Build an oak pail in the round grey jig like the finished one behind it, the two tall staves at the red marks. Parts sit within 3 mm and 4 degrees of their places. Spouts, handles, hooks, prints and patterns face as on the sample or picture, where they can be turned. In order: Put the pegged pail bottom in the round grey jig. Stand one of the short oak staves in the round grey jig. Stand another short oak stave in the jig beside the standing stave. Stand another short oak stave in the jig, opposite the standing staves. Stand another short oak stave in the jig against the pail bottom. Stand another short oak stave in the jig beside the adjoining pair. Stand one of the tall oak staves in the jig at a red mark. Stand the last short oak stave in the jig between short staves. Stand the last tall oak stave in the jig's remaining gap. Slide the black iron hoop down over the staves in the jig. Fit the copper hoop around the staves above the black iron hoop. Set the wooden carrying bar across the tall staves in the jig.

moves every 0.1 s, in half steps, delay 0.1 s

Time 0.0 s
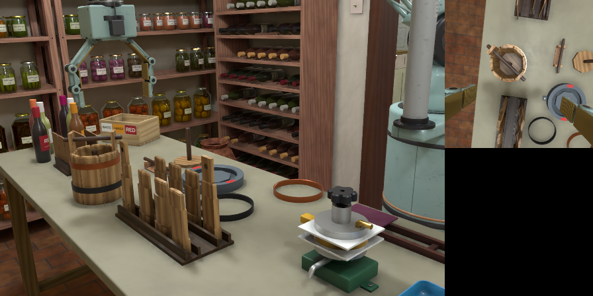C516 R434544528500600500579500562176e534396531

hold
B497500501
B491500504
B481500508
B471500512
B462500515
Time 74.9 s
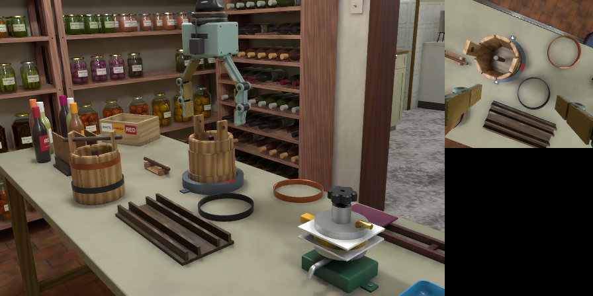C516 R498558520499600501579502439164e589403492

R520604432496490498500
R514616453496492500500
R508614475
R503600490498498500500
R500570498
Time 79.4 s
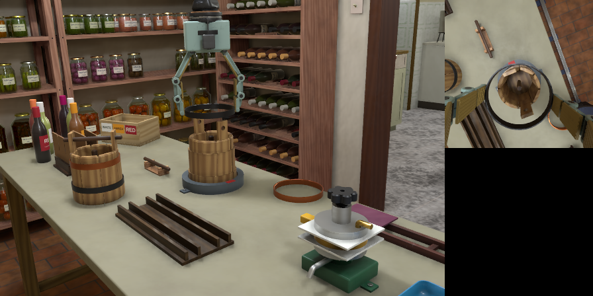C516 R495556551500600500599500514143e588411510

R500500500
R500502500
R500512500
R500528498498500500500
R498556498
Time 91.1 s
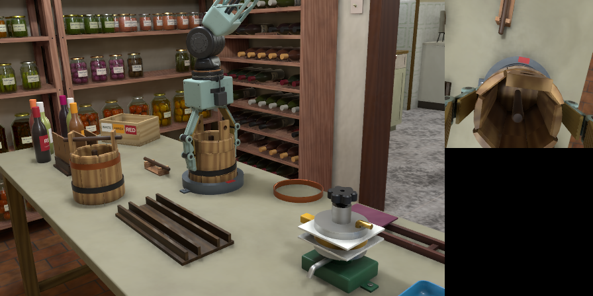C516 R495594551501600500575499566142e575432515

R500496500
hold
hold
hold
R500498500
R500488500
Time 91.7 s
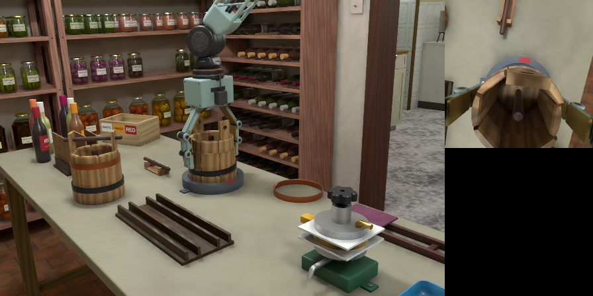C516 R495593551500600500575500566158e576431515

R500472500
R500442500
R500416500
R504394500
R508384497500502500500
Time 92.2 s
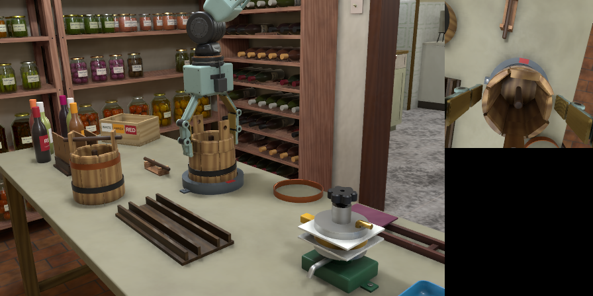C516 R495582551500600500575500566158e580424513

R529386489498508500500
R552398477498514498500
R582434465498520498500
R603470455498526498500
R615504452498528496500
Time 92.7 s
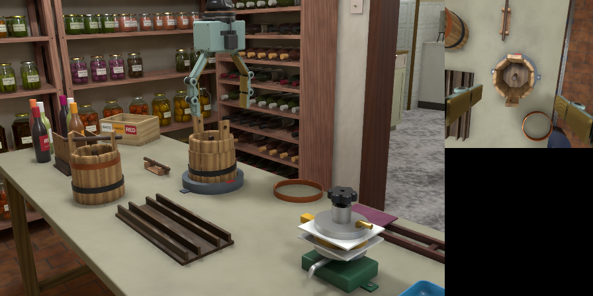C516 R505555547498600500581501558158e595402507

R615524450498528496500
R611542452498528496500
R609552454496528496500
R600566457496526496500
R590580462499522494500
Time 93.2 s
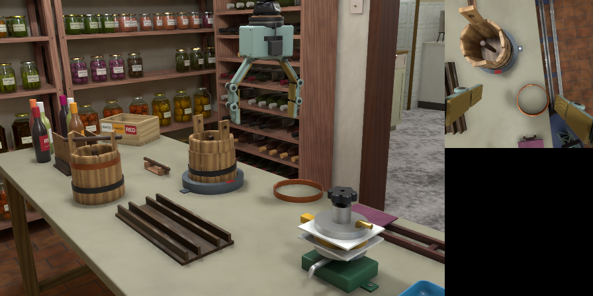C516 R535561534498600501594502535158e608388501

R573596469499518494500
R559606475498514496500
R537604485498508498500
R521590492498504498500
R508564497
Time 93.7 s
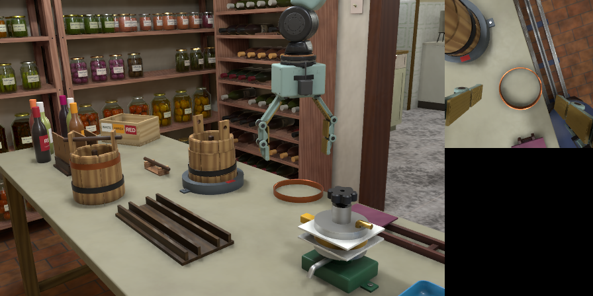C516 R553587527499600500598501520158e601396505

R502540498
R500516498
hold
hold
R500512500
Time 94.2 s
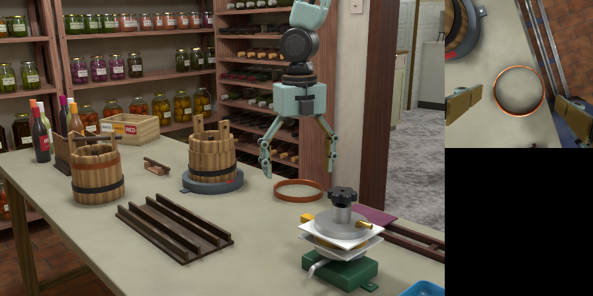C516 R554596526500600500598500519158e595403508

R500530498
R500548498
R500552500
R500542500
R500526500502500500466
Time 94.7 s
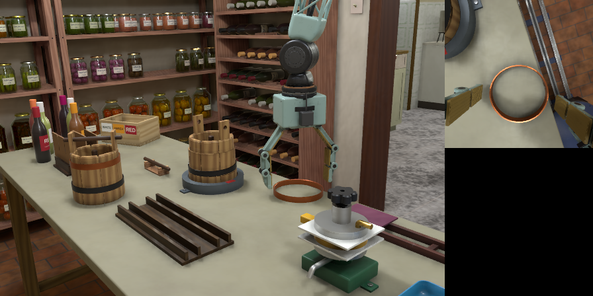C516 R554605526500600500598500520158e590409510

R500510500
R500504500
hold
hold
hold
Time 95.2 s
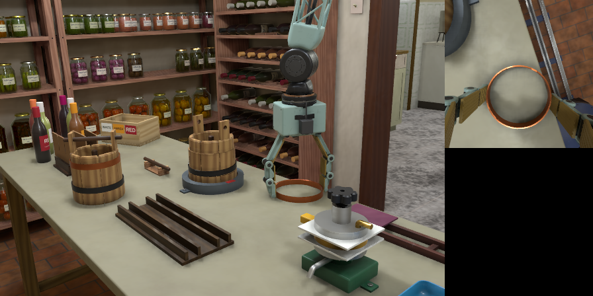C516 R554609526500600500598500520136e588412510

R500498500
R500488500
R500472500
R500444500
R500418500
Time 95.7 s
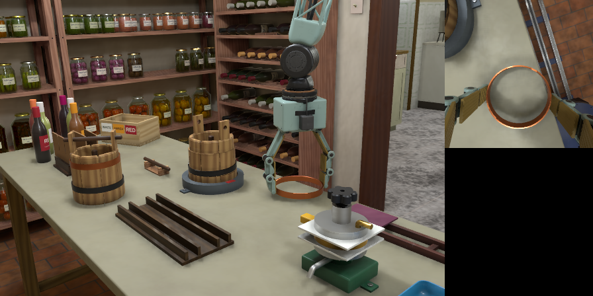C516 R554605526500600501598500520135e589410509

R498394500498500500500
R494382501
R481380508
R466384515498502498500
R446394523
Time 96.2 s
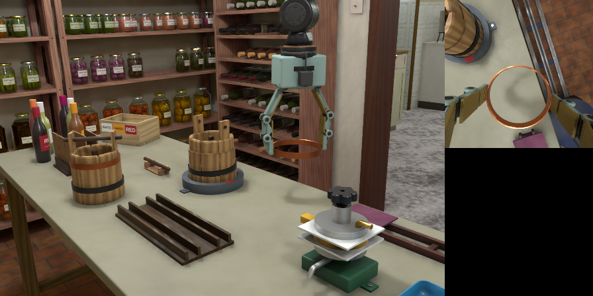C516 R551575527499600500598501519135e606391502

R429404530500502498500
R410420538500502500500
R402436541500502500500
R393450546500504502500
R389456546
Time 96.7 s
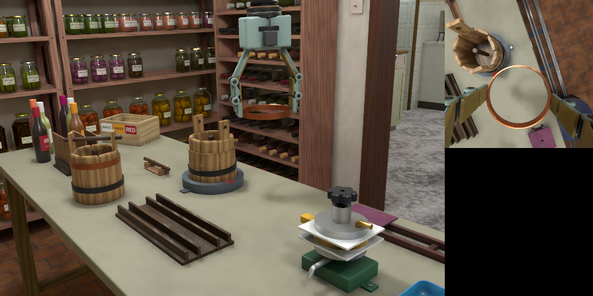C516 R530553536502600499598499517135e609387500

R387460548502502504500
R387466548502502504500
R391482546502504504500
R402502541
R431534528
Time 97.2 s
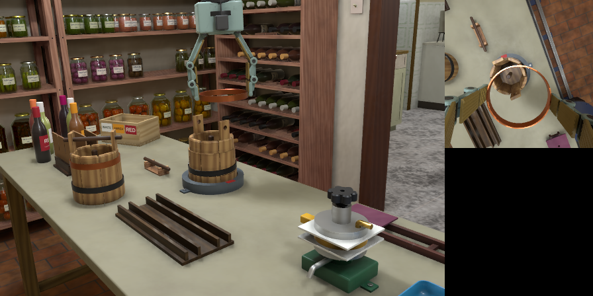C516 R502544548502600499599498514135e596401506

R462560517
R483558507
R494538501
R500518500
hold
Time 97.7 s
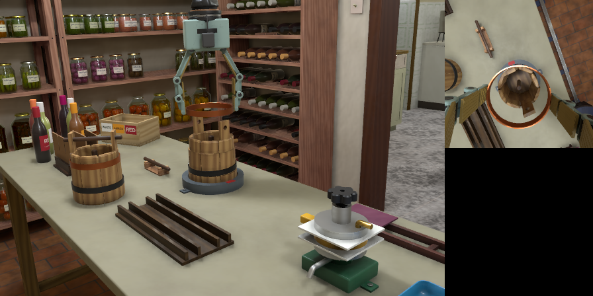C516 R494555551500600500599500514135e588411510

hold
hold
R500510500
R500522500
R500534500
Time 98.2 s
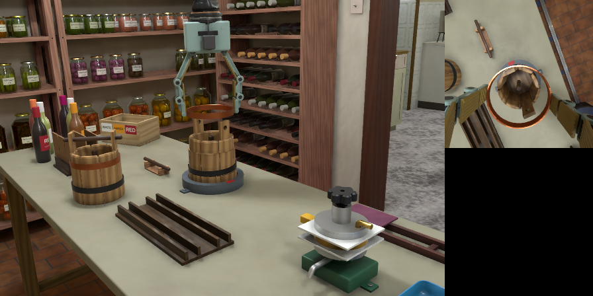C516 R495557551500600500599500514135e588412510

R500538500
R500546500
R500554500
R500550500
R500536500
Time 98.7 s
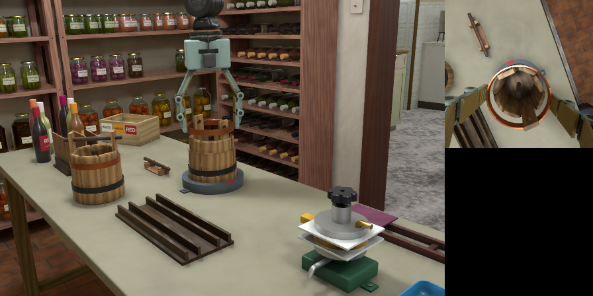C516 R495569551500600499599500514135e584417512

R500526498
R500524498
hold
R500504500
hold
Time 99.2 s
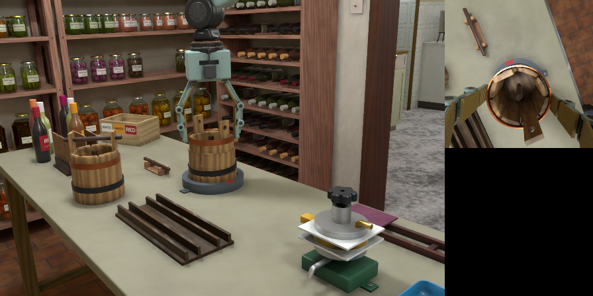C516 R495575551500600500599500514135e582421512

R500500500498502500500
hold
hold
R500504502500492500500
R500508502502484500500
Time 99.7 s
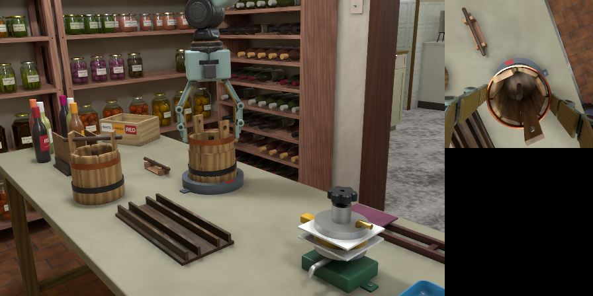C516 R495575551500600499599500514135e582421513

R500510500502472500500
R500510500500460500500
R502512500500446500500
R502518500500430500500
R500520500500426500500
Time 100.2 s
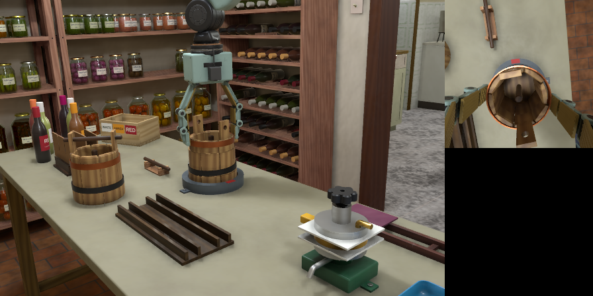C516 R495577551500600499590500544136e581422513

R502522498500424498500
R500524498500424498500
R502524500500422500500
R500524502500426500500
R500524500502430500500
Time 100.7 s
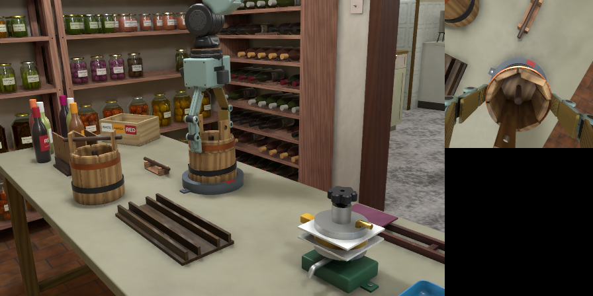C516 R495580551500600499549500587136e580424513

R500518500502446500500
R500514500502462500500
R502510500502480500500
R502506500500494500516
R502504500500498500500
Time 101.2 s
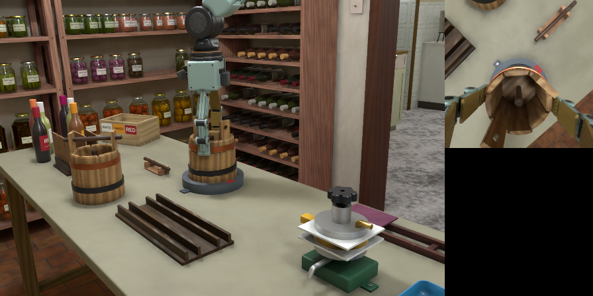C516 R494581551500600500524500597135e579424513

hold
hold
hold
hold
hold
hold
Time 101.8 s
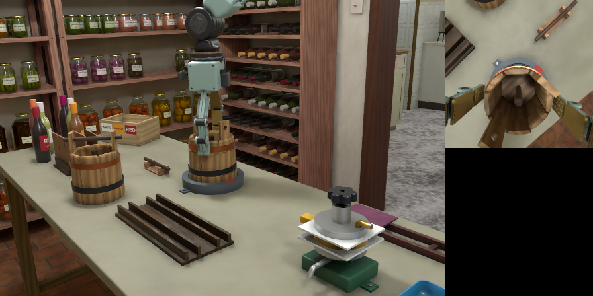C516 R495582551500600500523500597151e579424513

R500500500500508500500
R500500500500518500500
R500498500500536500500
R500498500500552500500
R500496500500566500500
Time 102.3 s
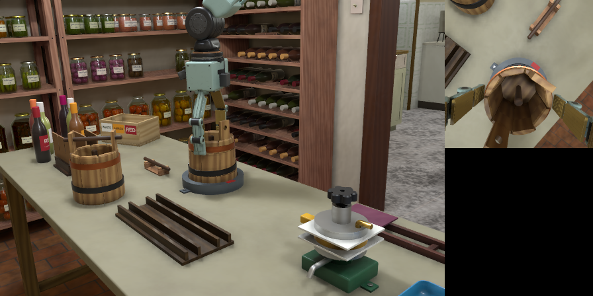C516 R495581551500600500541500591151e579424513

R500496500500576500500
R500496500500582500500
R498498500500580500500
R498498500500572500500
R500498498500560500500
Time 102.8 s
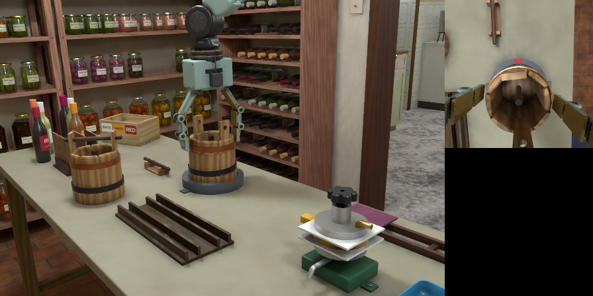C516 R494581551500600500591500541151e580424513

R500498498500542502500
R500500500500524502473
R500500500500510500500
R500500500
R500500500500500500500
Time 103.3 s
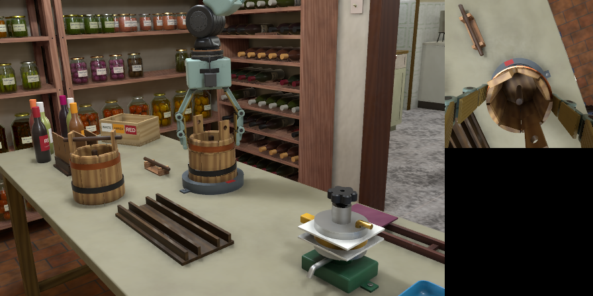C516 R495580551500600500599500514136e580423513

hold
hold
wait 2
R500502500500494500500
R500502500500484500500
R498504500500470500500
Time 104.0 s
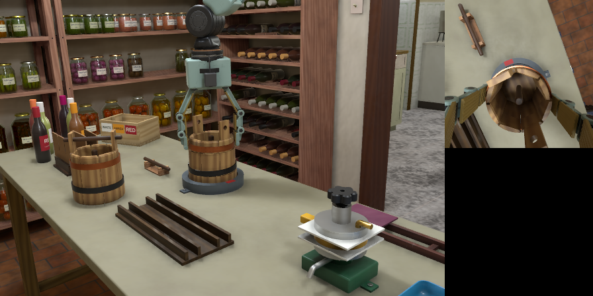C516 R495580551500600500599500515135e580424513

R498508500502454500500
R498510500502438500500
R500512500500428500500
R500514500500424500500
R498514500500422500500
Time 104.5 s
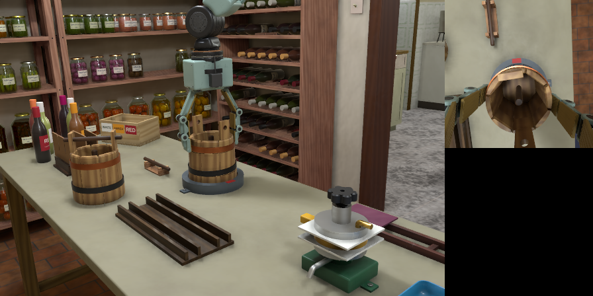C516 R495581551500600500588500548135e579424513

R498514498500424500500
R498516500500422502500
R500516500500426502500
R500516498498432500500
R502514498498444498500
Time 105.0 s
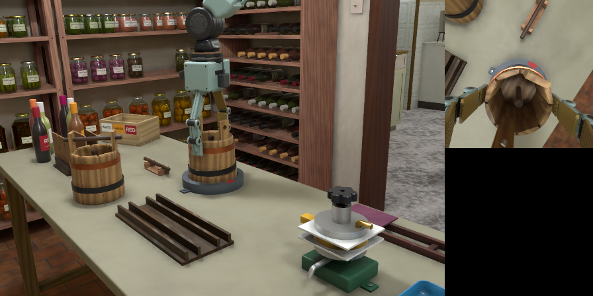C516 R494582551499600501545500589136e579424513

R502512500500462500500
R502504500500480500500
R502496498500496500515
hold
R502496500
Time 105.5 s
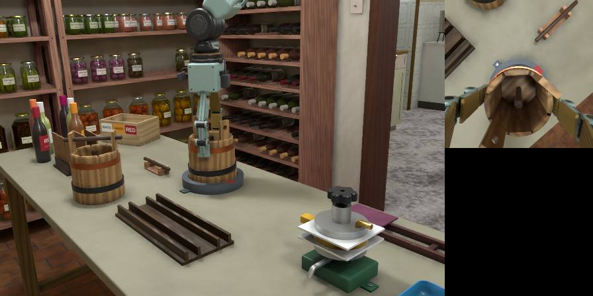C516 R494583551500600500524500597135e579425513

R500496500500498500500
hold
hold
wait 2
R500488500
R500474500
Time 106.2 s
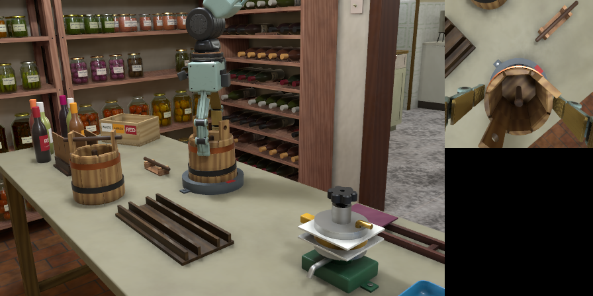C516 R494582551500600500522500597151e579424513

R500448500
R500426500500500500460
R500400500500500500460
R498388502500502498460
R481394508498512498460
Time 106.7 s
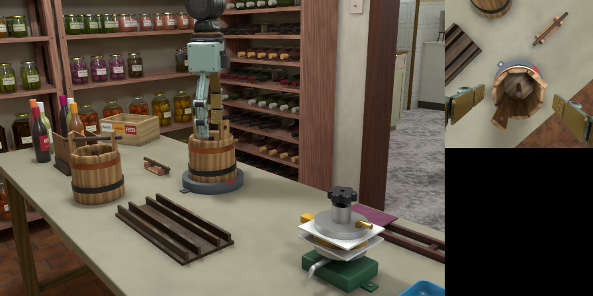C516 R494566551499600500522500597148e585416511

R460412518498522498460
R433454532498538498460
R410494540500550498460
R404534543500554498460
R410554540500552500460
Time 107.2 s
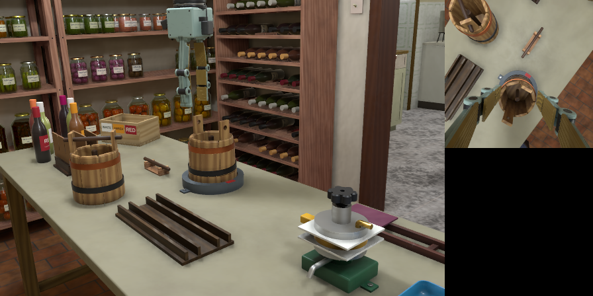C516 R481547557500600500547500588078e582420512

R422578537502544502471
R433598530502536504500
R452614522502526504500
R468620515504518504500
R483612508
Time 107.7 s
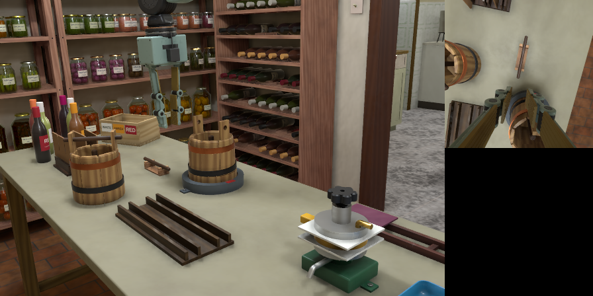C516 R463568565502600499576499565034e565455520

R492598501
R498568500502502504500
R500546500
R500522502
R500508500
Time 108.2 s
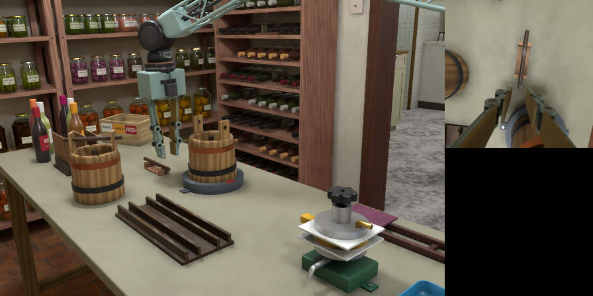C516 R460590566501600500579499561034e562467521

hold
R500500500
hold
R500510502
R500522502
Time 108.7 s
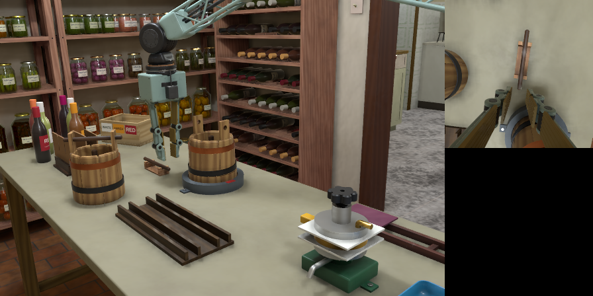C516 R460590566500600500579500561034e562466521

R500540502
R500550500
R498544500
R498530500500498502466
R500510500
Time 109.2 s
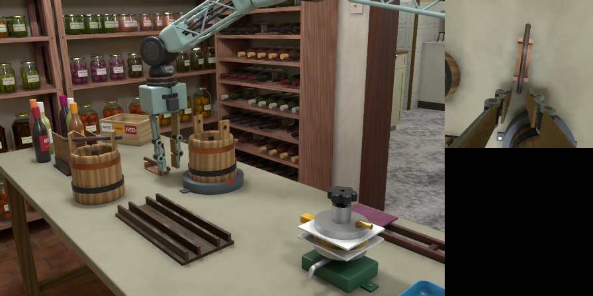C516 R460600567501600500579499561034e560473522

R500502500
hold
hold
hold
hold
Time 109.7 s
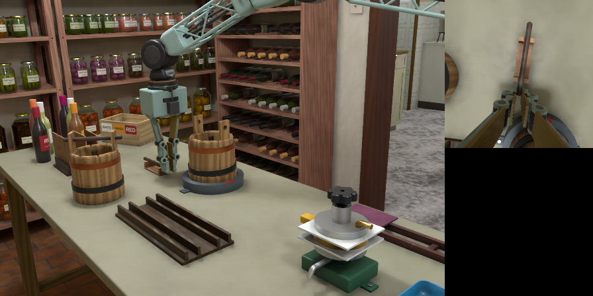C516 R460602567500600500579500562010e560473522

R500490500
R500476500
R500450500
R502426500
R502400500
R500384500
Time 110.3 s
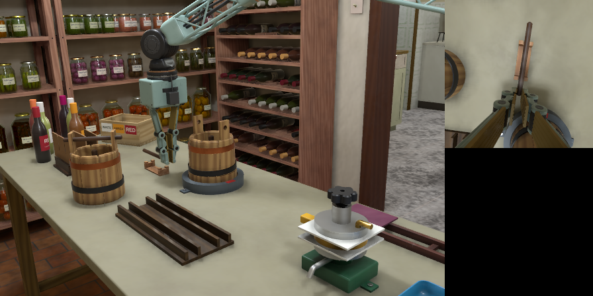C516 R460592567499600500579500562010e562466521

R507380493
R517382486
R535392473
R552408461
R565426448498498496500
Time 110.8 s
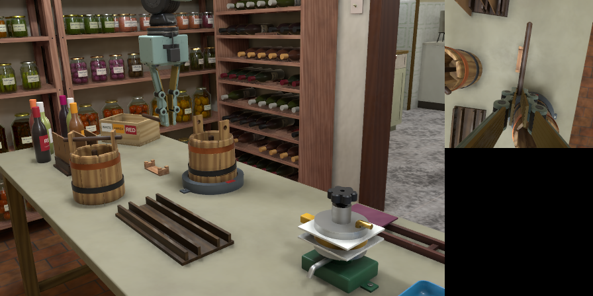C516 R464562564498600501579501562010e569444517

R576440441498496496500
R582456435
R591464430498498496500
R595474424498496496500
R597480423
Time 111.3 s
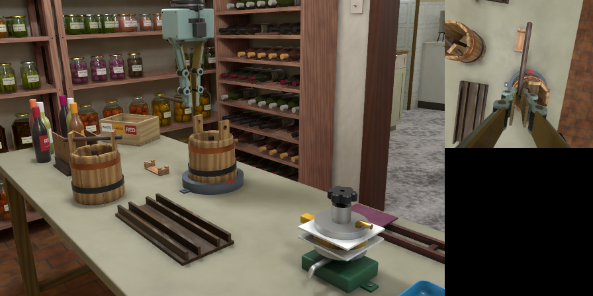C516 R484547548498600501577501564010e585413506

R597484425497496494500
R597486425
R597488423497496494500
R597488423
R597492425496496496500
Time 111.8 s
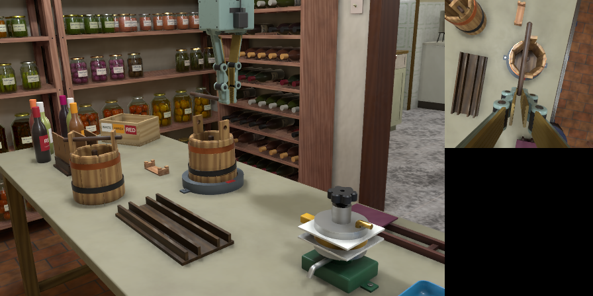C516 R510542527498600501575501566010e603390494

R595500424
R584522433497498494500
R561554451499498494500
R535582473
R515590489
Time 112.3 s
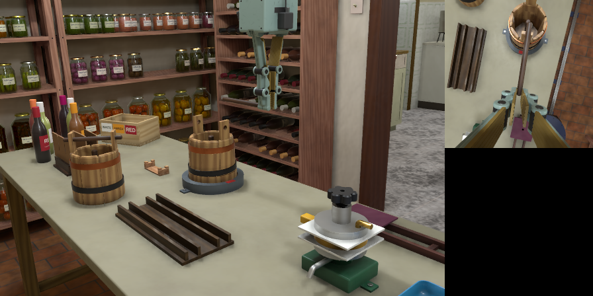C516 R533546510498600501573500568010e615379484

R504578498
R500554500
R500528500
R500510500
hold
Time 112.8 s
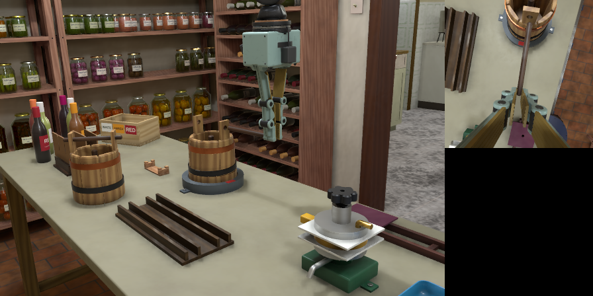C516 R534563508500600500573499568010e605387487

hold
R498500504
R493500507
R487500513
R482498516
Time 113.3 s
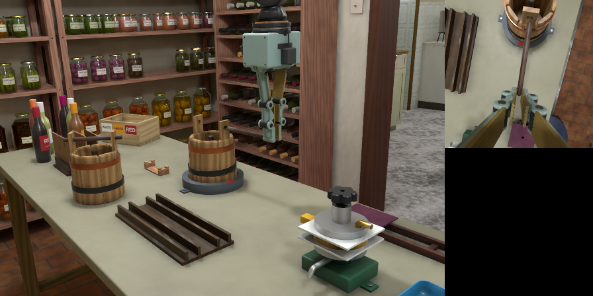C516 R534563509500600500573500568010e605387487

R482500520
R482500518
R485500515500500502500
R491500509
hold
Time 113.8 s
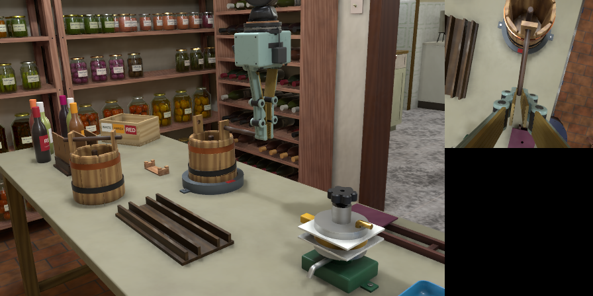C516 R529563513500600500573500568010e603389490

hold
hold
R498500502
R493500507
R487500513
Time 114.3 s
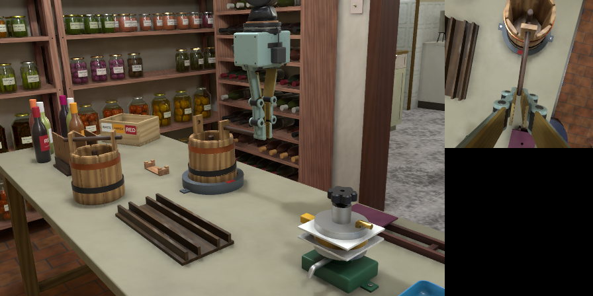C516 R529563514500600500573500568010e603389490

R482500520
R475502528
R469500533
R467500535
R464500539
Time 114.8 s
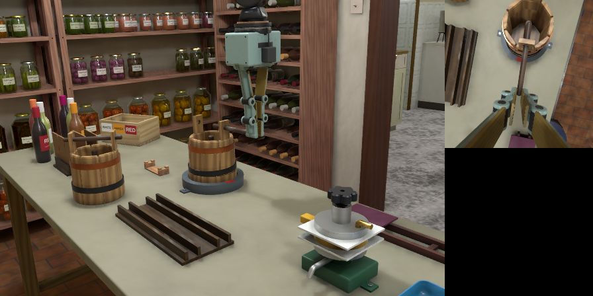C516 R523563520500600499573500568010e600393494

R462500541
R462502541502500502500
R464502537
R467500535
R473500530
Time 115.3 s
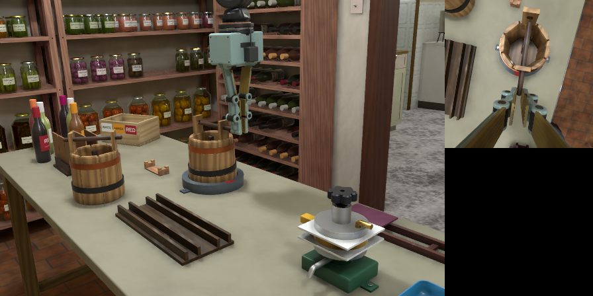C516 R514563531500600499573500568010e595399500

R478500524
R485500515
R491500509
hold
hold
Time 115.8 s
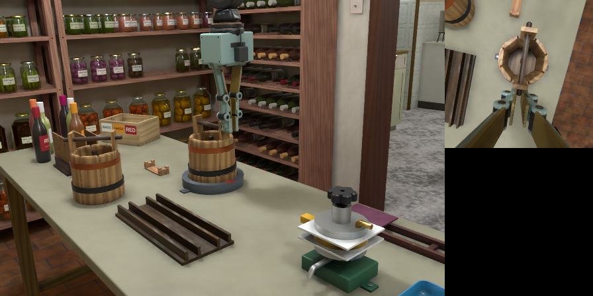C516 R508563536500600500573500568010e592403503

hold
R498500498500502500500
R498500498500504500500
R496500496500510500500
R494500495500514500500
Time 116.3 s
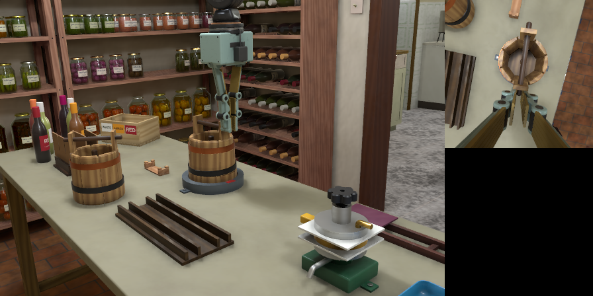C516 R508563536500600500574500567010e592403502

R492500495500516500500
R492500495500516500500
R494502495500512500500
R496502496500510500500
hold
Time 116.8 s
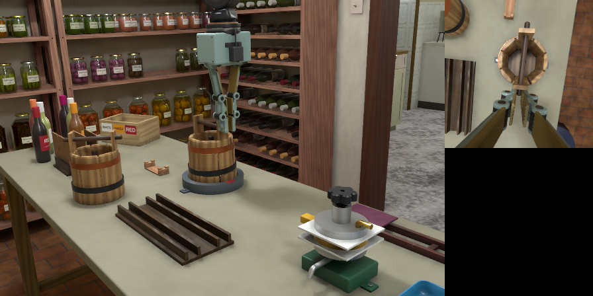C516 R506563535500600500581500559010e591404502

R500500500500504500500
R502500502500500500500
R504500502500496500500
R504500502500494500500
R504500502500494500516
